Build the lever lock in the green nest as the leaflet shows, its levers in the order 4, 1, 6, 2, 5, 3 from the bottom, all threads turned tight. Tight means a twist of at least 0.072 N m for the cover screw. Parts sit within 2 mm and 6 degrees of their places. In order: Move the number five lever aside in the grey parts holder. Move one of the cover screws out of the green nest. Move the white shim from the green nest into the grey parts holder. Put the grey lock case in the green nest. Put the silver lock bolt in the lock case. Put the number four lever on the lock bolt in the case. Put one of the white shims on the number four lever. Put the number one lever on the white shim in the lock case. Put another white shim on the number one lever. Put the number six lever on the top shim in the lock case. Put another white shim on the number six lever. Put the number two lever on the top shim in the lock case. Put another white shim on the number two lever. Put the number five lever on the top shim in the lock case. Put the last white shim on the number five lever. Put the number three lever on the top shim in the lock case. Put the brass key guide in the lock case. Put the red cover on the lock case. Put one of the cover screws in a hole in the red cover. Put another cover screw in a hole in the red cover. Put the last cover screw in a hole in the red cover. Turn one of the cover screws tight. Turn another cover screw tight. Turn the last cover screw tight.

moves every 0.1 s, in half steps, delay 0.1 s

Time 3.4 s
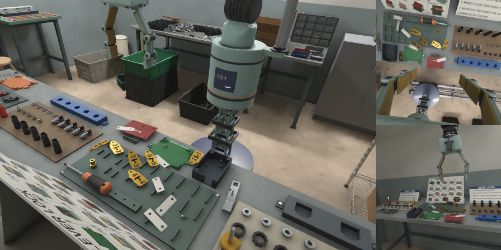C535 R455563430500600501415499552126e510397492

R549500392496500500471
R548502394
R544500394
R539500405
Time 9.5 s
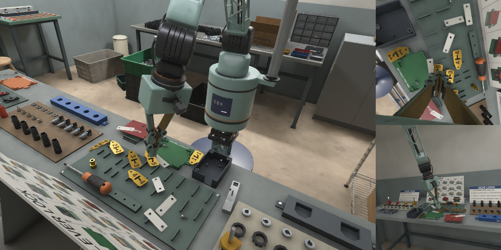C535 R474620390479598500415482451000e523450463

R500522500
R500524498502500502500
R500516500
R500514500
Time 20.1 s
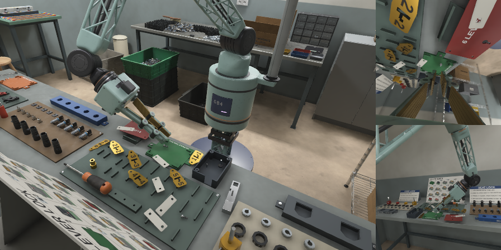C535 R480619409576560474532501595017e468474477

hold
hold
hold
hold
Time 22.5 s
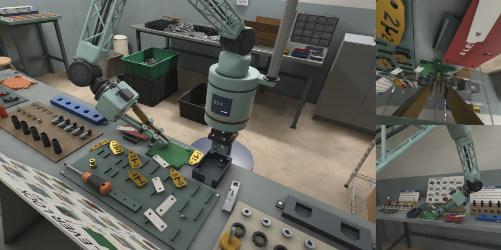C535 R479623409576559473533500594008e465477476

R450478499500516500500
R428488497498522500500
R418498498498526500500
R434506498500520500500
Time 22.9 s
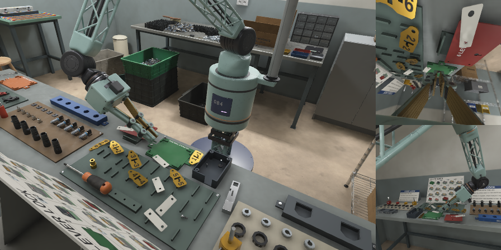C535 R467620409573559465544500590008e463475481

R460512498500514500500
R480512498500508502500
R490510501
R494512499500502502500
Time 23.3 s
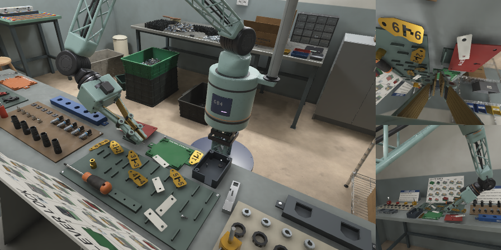C535 R459623409569559458552500586008e458478485

R496512500500502500500
R496514500500502500500
R498514500
R500516500
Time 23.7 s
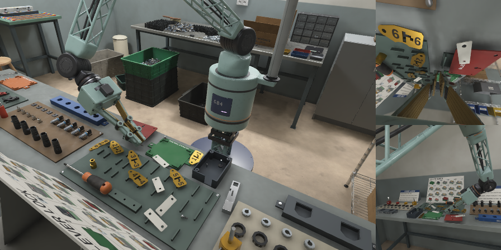C535 R458625409569559457553500585008e457479485

R500514500
R500508500
hold
hold
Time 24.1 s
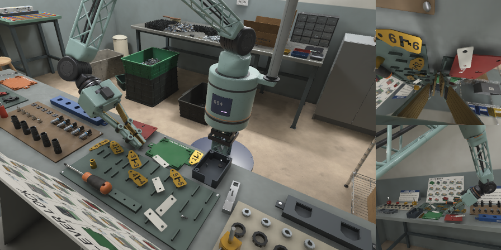C535 R458627409569559457553500585008e456481484

hold
R500500500500500500510
R500500500500500500509
hold
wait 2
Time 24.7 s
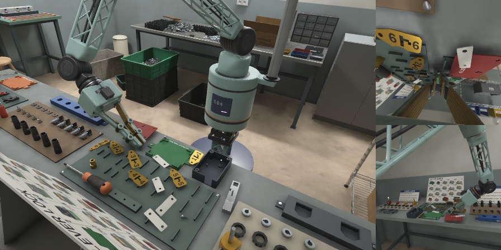C535 R458627409569559457553500585009e456481484

hold
hold
hold
hold
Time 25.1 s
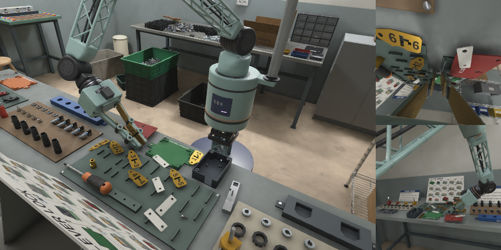C535 R458627409569559457553500585017e456481484

hold
hold
R502486498
R505474494500502500510
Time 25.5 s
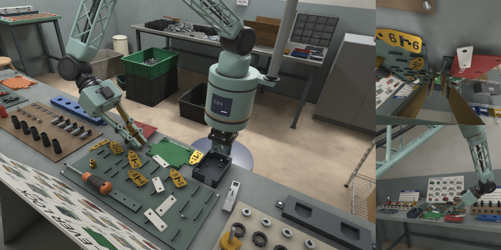C535 R458626408569559457553500585017e456480484

R517468486498508498500
R535472471495516493500
R557478453493524491500
R568484444493528491500
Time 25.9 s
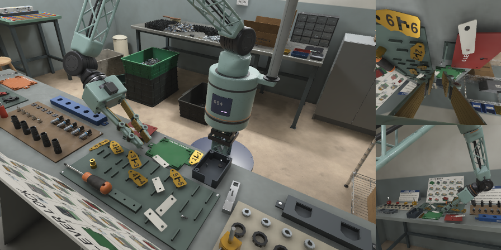C535 R464621404566556450560500580027e459476485

R561492450495524493500
R544494464496518496500
R526504480498512496500
R511512491
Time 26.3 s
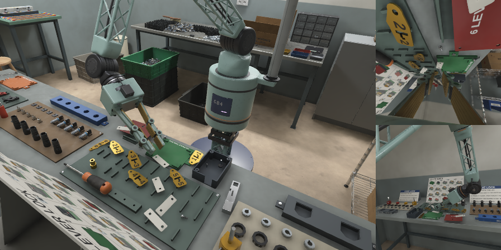C535 R475619394560552439572500570027e467471481

hold
hold
hold
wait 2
R502512498492500495500
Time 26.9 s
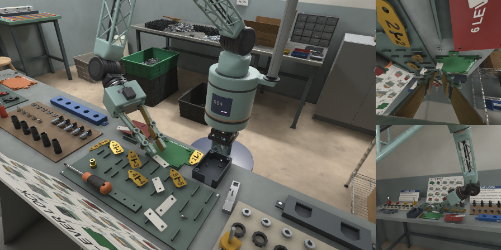C535 R476620394559551438572500569027e467472480

R502522498487500491500
R498526500489502491500
R500518500
R502516500
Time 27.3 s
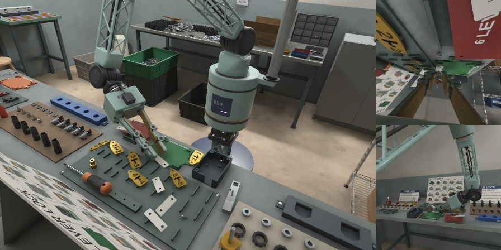C535 R476624394561545435573500569027e462478479

R502516500
R500508500
R500506500
R500506500502500500493
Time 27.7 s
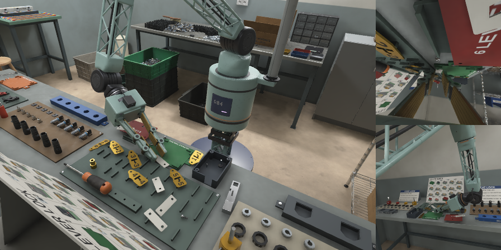C535 R476626394562543434573500568027e460481478

hold
hold
hold
hold
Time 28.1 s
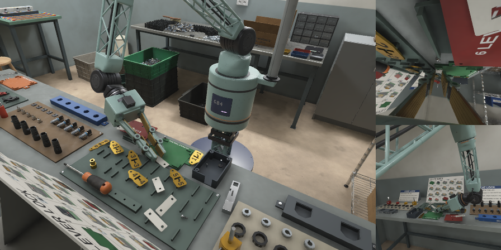C535 R476626394562543434573500568022e460481478

hold
R502496500
R502484500502498502500
R502466500500496504500
R500456498499492506500
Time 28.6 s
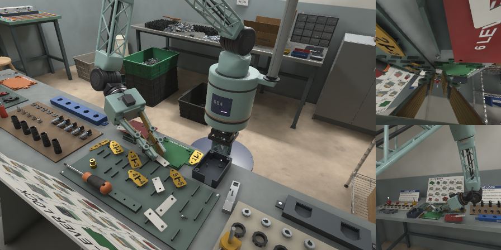C535 R476624394562544435572501569022e461480478

R500460498497484510500
R502468496492476515500
R503484494490466521500
R503492492490456525500
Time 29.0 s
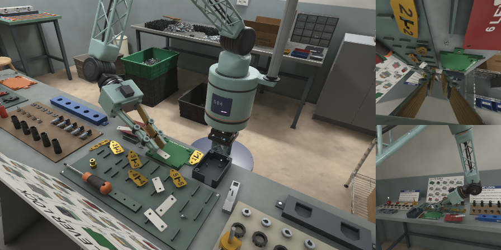C535 R477616393567549444559512580022e466473479

R503500492489452527500
R505500492487450529500
R505500492487450531500
R505502492489450529500
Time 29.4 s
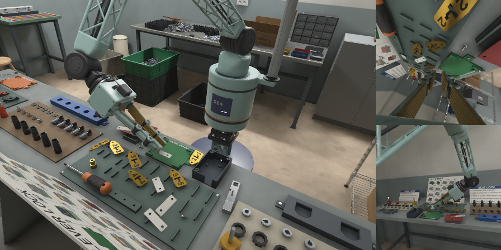C535 R477616391572560465521529593022e471474473

R505502494491450529500
R503502492493448527500
R505500492495448528500
R503504492495448528500
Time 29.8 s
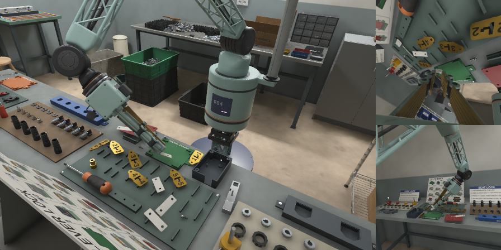C535 R478616390568573488478535591022e479474465

R505502494498448526500
R505502492500448526500
R505502492502448524500
R505500492502448524500
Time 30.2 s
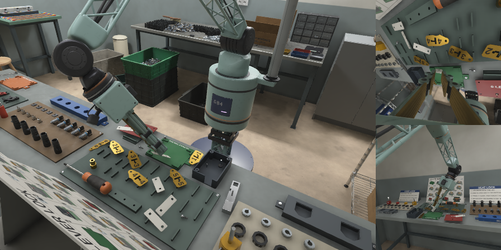C535 R479616389553584511440529574022e489475456

R503502492504446522500
R505500494506446523500
R505504494508448523500
R507502495510448521500
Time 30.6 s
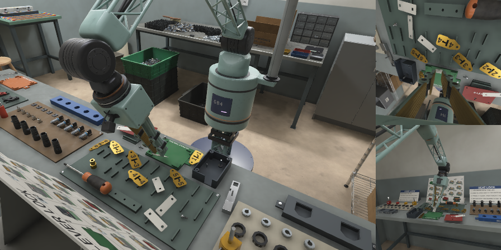C535 R479616387531590530412515545022e501475448

R505502492512448521500
R503502492514448521500
R505500494516448520500
R505502494518448518500
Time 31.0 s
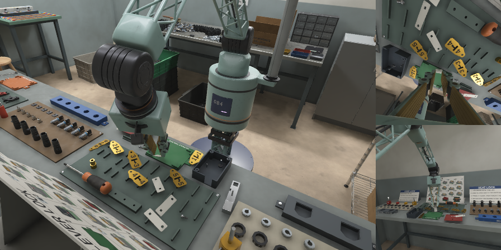C535 R479616386508590543401502514022e511477442

R505502492520448518500
R505500492522448518500
R505502494524450518500
R505502494526450519500
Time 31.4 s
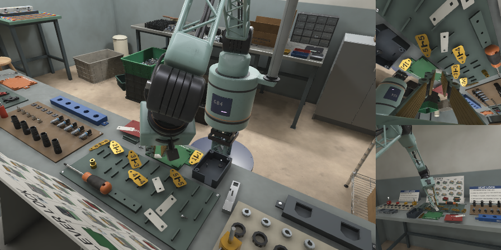C535 R480616384475581554405490472022e528481432

R505502494528450519500
R505500494528452519500
R505502494531454517500
R505502494533454517500
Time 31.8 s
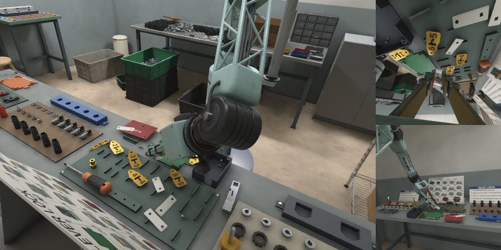C535 R480616382447565555422489438022e541486426

R505502494533456517500
R504502496531460515500
R502510498525472510500
R502516500515482508500
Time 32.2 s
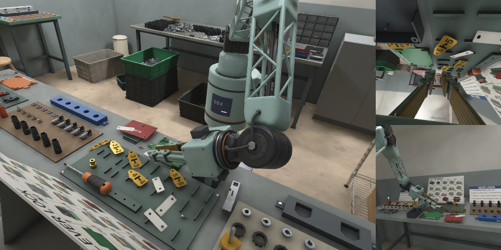C535 R480616381427548549443497418022e551492421

R502522500510490505500
R502522500506494503500
R500522500
R500516502
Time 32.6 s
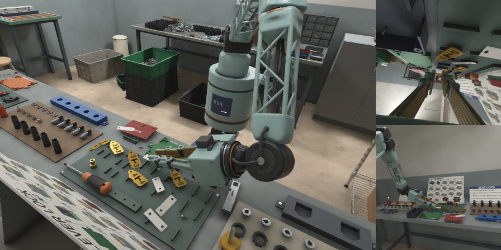C535 R481621381423543547448500415022e553496419

R500512500
hold
hold
hold
R500504500502502498500
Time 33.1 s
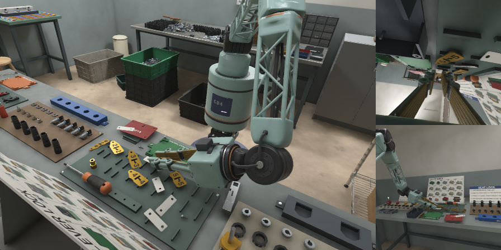C535 R481622381423543547448500415022e553497418

R498508500504504498500
R498510498504504498500
R498508500504502498500
R500504500502502498500
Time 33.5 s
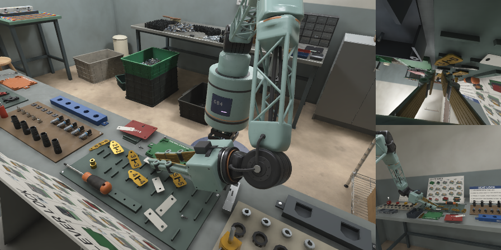C535 R481624380425543550446503416022e552499417

hold
hold
hold
hold
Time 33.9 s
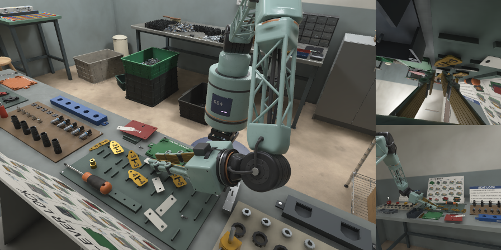C535 R481624380426543551445504416022e551500417

R500500500500500500505
hold
hold
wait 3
R500482500
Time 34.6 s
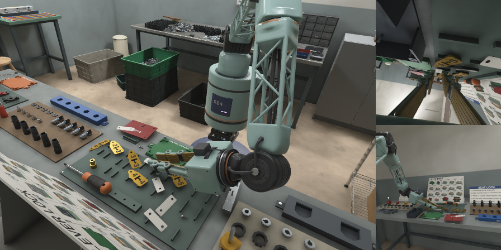C535 R481624380426543551445504416027e551500417

R500464500498500500500
R504454500494502497500
R510456501488506497540
R524464500475514494540
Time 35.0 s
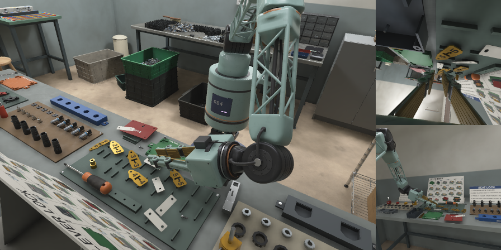C535 R481617380426546550445502417027e551492421

R536474499461522488540
R548486501449532483540
R556498501442542478540
R562500500438550478535
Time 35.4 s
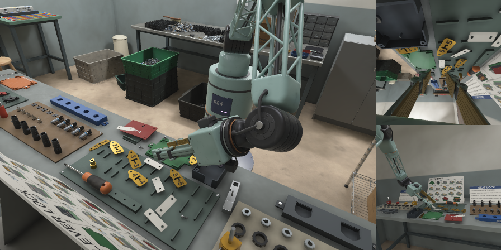C535 R488613381437562546433486427060e551480428

R562500500440554476500
R562500500444558477500
R562500500448562475500
R564500498450564475500
